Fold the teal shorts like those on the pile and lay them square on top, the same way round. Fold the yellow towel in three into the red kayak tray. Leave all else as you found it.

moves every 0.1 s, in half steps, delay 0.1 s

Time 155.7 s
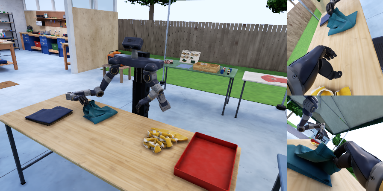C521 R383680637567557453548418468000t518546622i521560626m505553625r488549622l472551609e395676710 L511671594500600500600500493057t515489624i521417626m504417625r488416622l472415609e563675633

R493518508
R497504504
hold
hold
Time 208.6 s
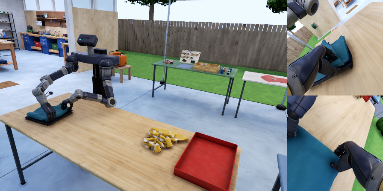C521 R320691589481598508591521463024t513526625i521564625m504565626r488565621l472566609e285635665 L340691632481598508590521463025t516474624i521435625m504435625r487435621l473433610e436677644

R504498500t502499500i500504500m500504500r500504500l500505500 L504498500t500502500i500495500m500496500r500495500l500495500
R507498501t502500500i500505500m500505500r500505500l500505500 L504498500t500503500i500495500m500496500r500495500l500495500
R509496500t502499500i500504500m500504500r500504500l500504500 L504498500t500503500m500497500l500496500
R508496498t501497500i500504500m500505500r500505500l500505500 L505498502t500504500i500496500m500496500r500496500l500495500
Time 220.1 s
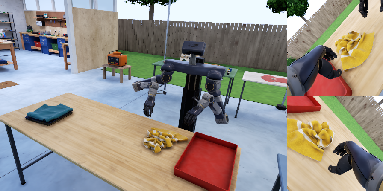C521 R528673585499600497469497405052t515514625i521580625m504581626r488581621l473583610e498645678 L597671550479597485581525553047t515484624i521422625m504422625r487421621l472420609e680682590

R524532485498496501500t500502500m500497500r500498500 L496532500492490514500t500498500m500503500r500503500l500503500e559482541
R522534486498496501500t500505499i500497500l500499499 L498536501493492513500t500495500i500503500e577466519
R522534486497496499500t500499500i500499500r500498500 L500538500494492510500t500499500i500501500r500502500l500502500e574460510
R521536488496496500500t500499500l500499500 L499540498494492510500t500496500i500503500e564458499
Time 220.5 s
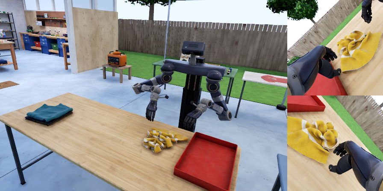C521 R533681581499600496472495404045t515518624i521577625m504578626r488579621l473581609e500649674 L595678549472593477574536557039t515480624i521426625m504425625r487424621l472423609e691679601

R519540489496496502500t500499500l500499500 L498544496494492510500t500501500i500499500r500502500l500501500e554460491
R516540491498496501500m500499500 L500546496493494508500t500497500i500502500m500502500l500501500e543466488
R516540491498494501500r500499500l500499500 L502550492493494508500t500501500i500501500r500502500l500502500e533472489
R514544492t500504500i500498500m500498500 L504552491493492508500t500497500i500502500m500501500l500501500e525478491
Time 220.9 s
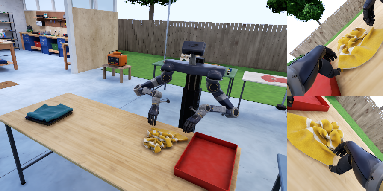C521 R536690578498600494475494403045t515517624i521577625m504577626r488578621l473579609e502654673 L595688548467590471568544559037t515478624i521427625m504426625r487426621l473424609e703671600

R513542495497496499500t500501500i500499500m500499500 L504550491495494507500t500501500i500500501m500501500e516482491
R508526498 L503532496i500499500e507490496
R503508501t500498500 L502510499498498501500e502498499
Rt500499500
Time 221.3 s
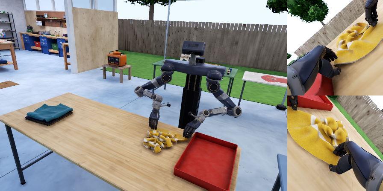C521 R539697577499600493478492403043t515518624i521576625m504576626r488577621l473579609e505657674 L595697546465588467564548560036t515478624i521427626m504427625r487427621l473425609e707667598

L501498502
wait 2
R500500500 L500500500
hold
R500498500
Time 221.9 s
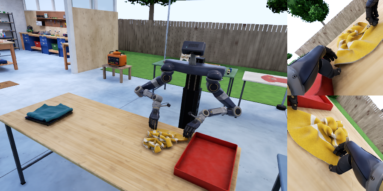C521 R538697577499600492478492403044t515518624i521576625m504576626r488577621l473579609e505657674 L595697546465588467564548560037t515479624i521427625m504427625r487427621l473425609e706667598

R500498500
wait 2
R501502502 L496500500
R501504502499500503500 L488504500e493504483
R501504502 L486504499501502502500e493502474
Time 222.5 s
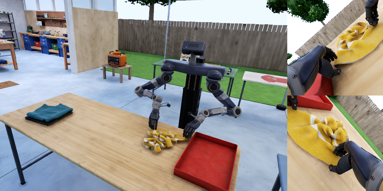C521 R538697577499600492478492403044t515518624i521576625m504576626r488577621l473579609e505657674 L595697546465588467564548560037t515479624i521427625m504428625r487427621l473425609e706667598

R501504502 L486502496e492502477
R501506502 L489500492e490502478
R501506502 L489500492e490502478
R501504502 L490500490e491502475
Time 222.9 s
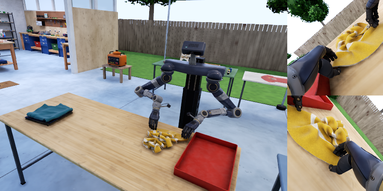C521 R538699577498600492478492403043t515518624i521576625m504576625r488577621l473579609e505658674 L592698545464588468564548560037t515479624i521427625m504428625r487427621l473425609e704668593

R501502502 L490498490e492500477
Le494500485
hold
hold
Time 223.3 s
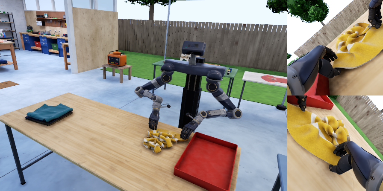C521 R538699577498600492478492403044t515518624i521576625m504576625r488577621l473579609e506658674 L590698542464588468564548560037t515479624i521427625m504428625r487427621l473425609e703668588

hold
hold
L497500499t500498500i500503500m500503500r500503500l500503500e498498492
L496500497t501488498i500506499m500503499r500506500l500506500e497496486
L496500497t502472492i500514497m500507498e496498489
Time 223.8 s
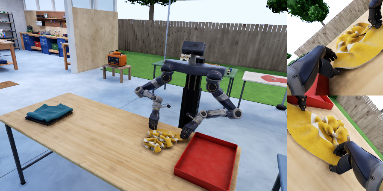C521 R538699577498600492478492403044t515518624i521576625m504576626r488577621l473579609e505658674 L589698542464588468564548560036t515478624i521428625m504428625r487428621l473425609e702668588

L498498496t503468488i499517495m500509497r500504500l500505500e496500493
L496498497t499505502i500501501m500503501r500503500e494502494
L496498497t499511505i500496502m500498501r500504500l500504500e495502496
Lt501496499i500505499m500501500r500504500l500504500e496502497
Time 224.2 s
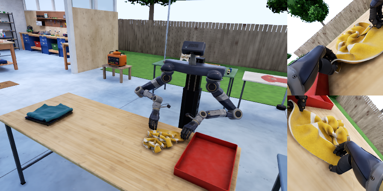C521 R538699577498600492478492403044t515518624i521576625m504576626r488577621l473579609e506658674 L588698541464588467564548560003t516456619i520439623m504436623r487434621l473432609e702668586

Lt499507502i500498501m500501501r501500500l499500500
Lm500501501r500498500l500498500
Lr500498500l500498500
Lt500505501
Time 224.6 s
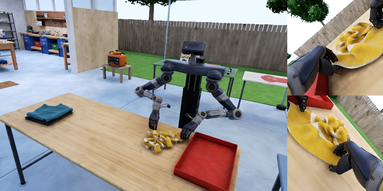C521 R538699577498600492478492403044t515518624i521576625m504576626r488577621l473579609e506658674 L588698541464588467564548560015t515466623i521437625m504436625r488436621l472433609e701668586

hold
hold
Lt500495500i500505500m500505500r500505500l500505500
Lt500495500
Li500505500m500505500r500505500l500505500
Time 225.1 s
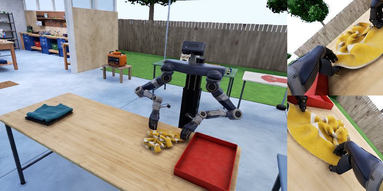C521 R538699577498600492478492403044t515518624i521576625m504576626r488577621l473579609e506658674 L588698541464588467564548560016t515469624i521437626m504438625r487437622l472435609e701668586

Lt500496500i500505500m500505500r500505500l500505500
Li500505500m500505500r500505500l500505500
Lt500497500i500506500m500505500r500505500l500505500
Lt500496500i500506500m500505500r500505500l500505500
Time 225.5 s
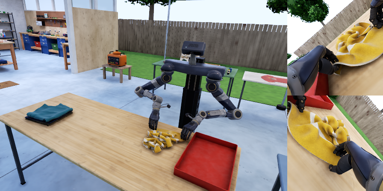C521 R538699577498600492478492403044t515518624i521576625m504576626r488577621l473579609e506658674 L588698541464588467564548560006t515464624i521444626m504444625r487444622l472442609e701668586

Lt500496500i500506500m500505500r500505500l500505500
Lt500496500i500507499m500506500r500505500l500505500
Lt500494499m500506499r500505500l500505500
Lt500493499r500504500l500504500
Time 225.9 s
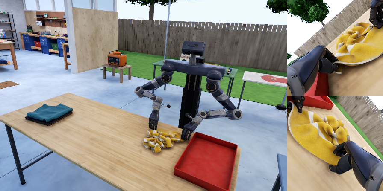C521 R538699577498600492478492403044t515518624i521576625m504576626r488577621l473579609e506658674 L588698541464588467564548560000t515464625i521449626m504449626r487450622l472448609e701668586

Lt501483494i499510496m501505497
Lt504467485i498519492m501509495
Lt507454472i497526486m502514492
Lt507453472i497526486
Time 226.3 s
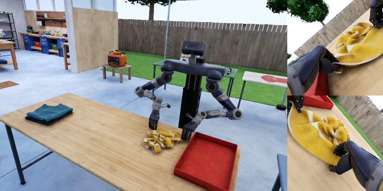C521 R538699577498600492478492403044t515518624i521576625m504576626r488577621l473579609e506658674 L588698541464588467564548560000t515463625i521450625m503451626r487453622l472451609e701668586

Lt507454472
hold
Li496527485m503513492
Lt507455472
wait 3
R501502502
R501504502
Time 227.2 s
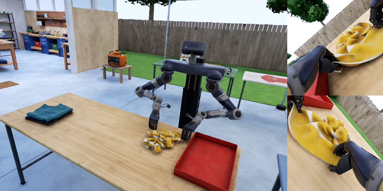C521 R538699577498600492478492403044t515518624i521576625m504576626r488577621l473579609e506658674 L588698541464588467564548560000t515461625i522450626m503452625r487453622l472451609e701668586

R501504502
hold
R500502500
R500502500
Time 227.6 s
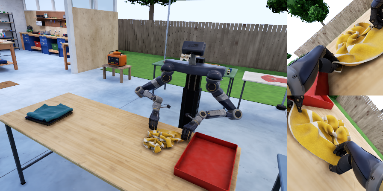C521 R538700577498600492478492403044t515518624i521576625m504576625r488577621l473579609e506658675 L588698541464588467564548560000t515461625i522450626m503452625r487453622l472451609e701668586

R501502502
R501504502t500502500i500499500m500499500r500494500l500494500
R500504500t500508499i500496499m500497499
R499504498t501517497i500491499m500495499
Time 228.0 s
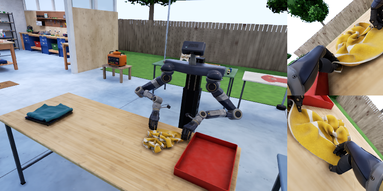C521 R538701577498600492478492403043t515518624i521576625m504576625r488574621l473576609e506659675 L588698541464587467564548560000t515461625i522450626m503452625r487453622l472451609e701668586

R498504496t503530492i500485497m500492498r500498500l500498500
R500502496t504538485i499480495m500488497r500497500l500497500
Rt503526489i499484495m500488497r500495500l500495500
R502502499t501509497i500491498m500491499r500494500l500493500
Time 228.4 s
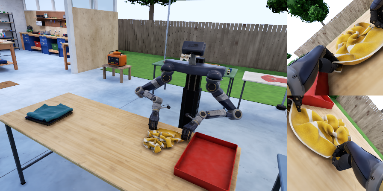C521 R538701576498600492478492403000t517549616i520561623m504566623r488569621l473572609e506659674 L588698541464588468564548560000t515461625i522450626m503452625r487453622l472451609e701668586

R501504497t500499502i500493499m500496501r500493500l500493500
Rt499495504i500495500m500498501r500494500l500494500
R500504500t499493504i500498500m500499501r500494500l500495500
R499504498i500499500
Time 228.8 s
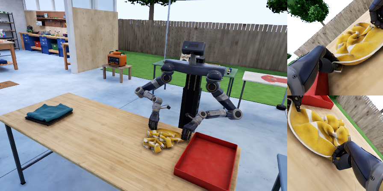C521 R538701575497600492478491403000t517547619i521559623m504560623r488562621l473563609e506659673 L588698541464587467564548560000t515461625i522450626m503452625r487453622l472451609e701668586

R499506498t499491504i500501501m500501501r500500501l499500500
R499506498t498485505i500504502m500503502r500504500l500503500
R499506498t498483505i501505502
R499506498t498489504r500498500l500498500
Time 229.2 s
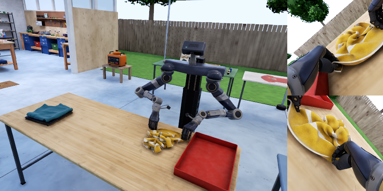C521 R538701574498600491478491403002t517543621i521560624m504560624r488561622l473563609e506659673 L588698541464587467564548560000t515461625i522450626m503452625r487453622l472451609e701668586

Rt499500501i500497499m500499500r500495500l500495500
R498508501t501511496i499491497m500496499
R498506501t503523489i499484494m500493497
R499504498t504530482i499482492m501490495r500498500l500499500
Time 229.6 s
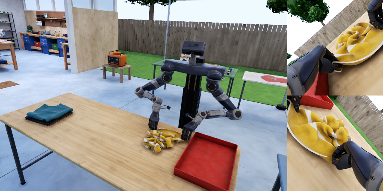C521 R538701574498600492478492403000t516545620i521556623m504559624r488558621l473559609e506659672 L588698541464587467564548560000t515461625i522450626m503452625r487453622l472451609e701668586

R498504496t504528483i499484493m501490496
R499504498i499483492l500499500
R499504498i500481492r500499500l500498500
Rt504524484i502480491m500490496r500498500l500498500
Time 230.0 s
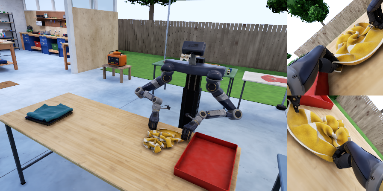C521 R538701573498600492478492403000t516551618i517557624m504557623r488556621l473558609e506659672 L588698541464587467564548560000t515461625i522450626m503452625r487453622l472451609e701668585

Ri502479490l500498500
Rt504524484i498479490m500490496r500498500
R501506502l500499500
Rt504525484m501490496
Rl500499500
hold
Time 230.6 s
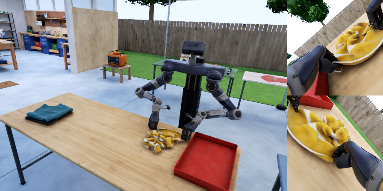C521 R537701573497600492478491403000t516552618i521557624m504556624r488553621l473555609e506659671 L588698541464587467564548560000t515461625i522450626m503452625r487453622l472451609e701668586

Ri498478490m501489495r500499500l500499500
hold
Rt504525483
Rt504526483l500499500
Rt504524485m501490496
R501506502500500500500t502512494i498486495m501493498r500501500l500502500
R500506504498500501500t500492503i498498499m501501500r500506500l500506500
R501506506497500499500t499482505i499504501m500504501r500508500l500506500
R501506506497500499500t498478505i499506500m500507501r500509500l500507500
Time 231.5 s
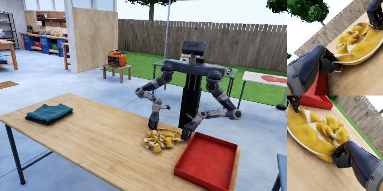C521 R537701573497599490478490403000t516549620i522557625m504556624r488556621l473558609e506659672 L588698541464587467564548560000t515461625i522450626m503452625r487453622l472451609e701668586

R501504506496500500500t498477505i499508501m500509502l500507500
Rt498474505i499510501m500510501r500505500l500507500
R501506506498500501500t499475503m500509500r500504500l500505500
R502506508498500501500t499473503i500504500r500506500l500506500
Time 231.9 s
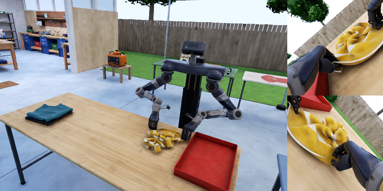C521 R537700573497599487478486403015t515536623i521566626m504566626r488564621l473566609e507660674 L588698541464587467564548560000t515461625i522450626m503452625r487453622l472451609e701668586

R502508508498500501500t500474502m500502500l500504500
R501510506497500499500t500474501i501504500m500502500r500505500l500506500
R502510508497500499500t500476500
R502512508498500501500
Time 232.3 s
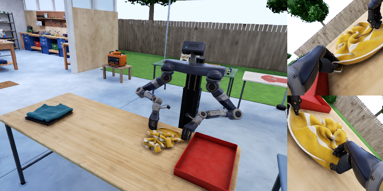C521 R538699573497599484478484404033t515522623i521570626m504571625r488570621l473573609e508660676 L588698541464587467564548560000t515461625i522450626m503452625r487453622l472451609e701668586

R501512506i500499500l500499500
Rt501505500i499493498m500497499r500494500l500493500
Rt502524496i499486496m500493498
Rt504539488i499480493m500489496
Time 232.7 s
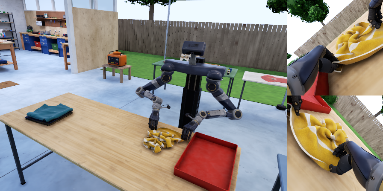C521 R538700574497599484478484404033t515520623i521566624m504570625r488568622l473570609e508660677 L588698541464587467564548560000t515461625i522450626m503452625r487453622l472451609e701668586

Rt504535487i500484494m500491497r500497500l500498500
Rt499482505i501515504m500507502r500506500l500506500
Rt498473509l500507500
Rt498471508
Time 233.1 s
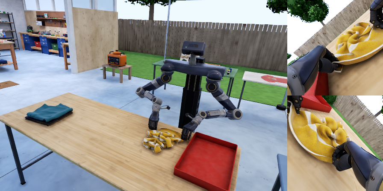C521 R538701574496599484478483404009t516540619i521563624m504566624r488568622l473570609e508661678 L588698541464588468564548560000t515461625i522450626m503452625r487453622l472451609e701668585

Rt499477505
Rt499478503
Rt500479502
Rt500479501
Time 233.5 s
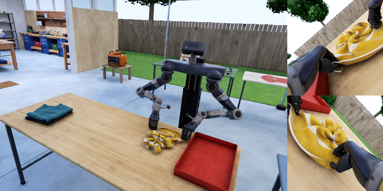C521 R538699574496598483478483404029t515527624i521571625m504571625r488572622l473574609e508661677 L588698541464587467564548560000t515461625i522450626m503452625r487453622l472451609e701668586

Rt500480501
Rt500481501
hold
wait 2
Rt500484502
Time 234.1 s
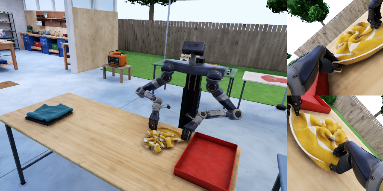C521 R538699574496599483478483404035t515521624i521571625m504571625r488572622l473574609e508660677 L588698541464587467564548560000t515461625i522450626m503452625r487453622l472451609e701668586

Rt500485502
hold
R499510507t500484501i500501500m500502501r500502500l500501500
R500502509500502500500m500502500
R501498511498502501500t500483500i500503500m500503500r500503500l500503500
